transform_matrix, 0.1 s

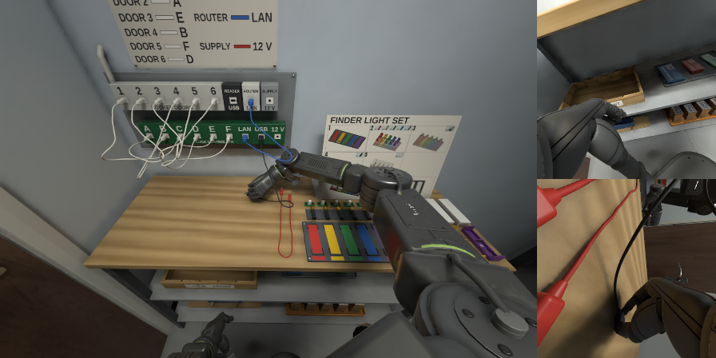R 608 -181 832, 56 43 -71, -61 80 0, 5, tips 13 26 104, 13 50 105, 6 37 55, -8 33 51, -18 33 45. L 265 16 661, -23 -32 -92, -97 13 20, 81, tips 13 10 103, 18 -89 104, 3 -90 105, -11 -90 102, -24 -88 86. Base. Head -24 40. Camera 130 -36 1327, 70 -31 -64, -41 -91 0
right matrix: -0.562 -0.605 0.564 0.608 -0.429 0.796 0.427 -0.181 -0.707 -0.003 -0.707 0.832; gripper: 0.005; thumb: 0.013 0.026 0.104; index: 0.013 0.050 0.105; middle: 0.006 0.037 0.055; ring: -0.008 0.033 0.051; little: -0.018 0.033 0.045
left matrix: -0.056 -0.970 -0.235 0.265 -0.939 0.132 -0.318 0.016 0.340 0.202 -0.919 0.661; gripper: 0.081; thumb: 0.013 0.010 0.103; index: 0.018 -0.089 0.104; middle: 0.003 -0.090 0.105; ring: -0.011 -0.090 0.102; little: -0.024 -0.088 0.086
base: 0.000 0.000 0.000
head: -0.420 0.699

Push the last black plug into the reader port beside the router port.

right matrix: -0.562 -0.605 0.564 0.606 -0.429 0.796 0.427 -0.183 -0.707 -0.003 -0.707 0.846; gripper: 0.000; thumb: 0.014 0.037 0.102; index: 0.015 0.040 0.101; middle: 0.006 0.037 0.053; ring: -0.008 0.034 0.049; little: -0.018 0.034 0.044
left matrix: -0.056 -0.970 -0.235 0.265 -0.939 0.131 -0.318 0.016 0.340 0.203 -0.918 0.661
head: -0.419 0.699
